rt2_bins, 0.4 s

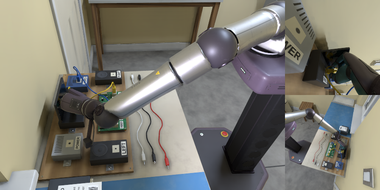R 762 104 70, 16 -75 -65, 94 -8 32, 0, tips 8 37 124, 16 58 126, 6 45 62, -10 43 56, -22 42 51. Base. Camera 545 690 656, -5 -74 -68, -100 4 3

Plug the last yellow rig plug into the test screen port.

0 127 127 123 130 128 128 255 128 128 128 128 128 128 128 128 128 128 128 128 128 128 128 128 128 128
